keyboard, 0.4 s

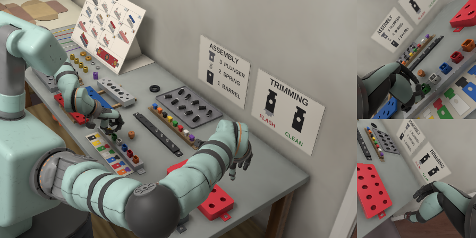R 172 741 780, 0 100 0, 56 0 83, 37, tips 13 14 105, 18 65 105, 3 64 106. L -197 885 1109, 7 100 5, -81 9 -58, 0, tips 15 -30 90, 16 -46 92, 6 -36 55. Base. Camera 934, 2 60 80, 100 -3 0

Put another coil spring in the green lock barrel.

L> f2
